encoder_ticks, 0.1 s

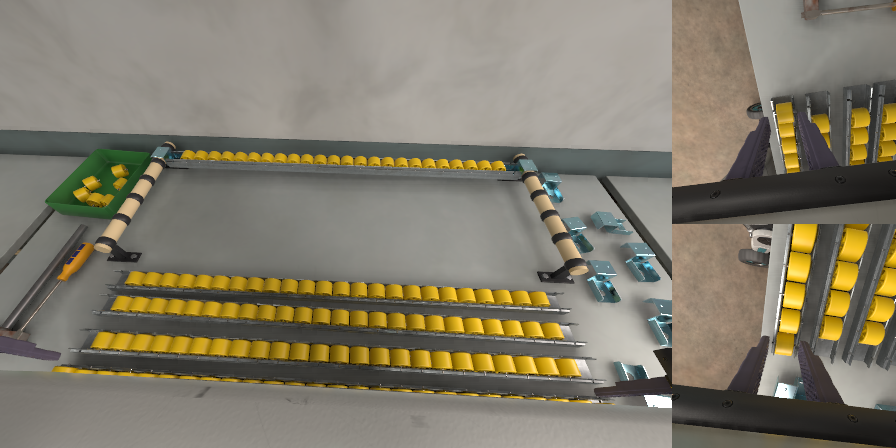R joints 38 121 -81 144 73 -48 122, 162 -417 41, 0 0 -100, 100 0 0, 42. L joints 55 127 -85 135 93 -58 -83, 167 456 74, 0 -8 -100, 100 -1 0, 40. Torso joints 386. Base. Head 3 54. Camera 143 4 525, 58 3 -81, 5 -100 0
2478,3423,1126,3685,2874,1500,3434,42,2673,3490,1077,3585,3107,1387,1101,40,386,0,0,2048,2080,2667

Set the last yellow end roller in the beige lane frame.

2478,3422,1126,3685,2873,1499,3435,42,2668,3477,1066,3577,3095,1398,1105,40,386,0,0,2048,2082,2666
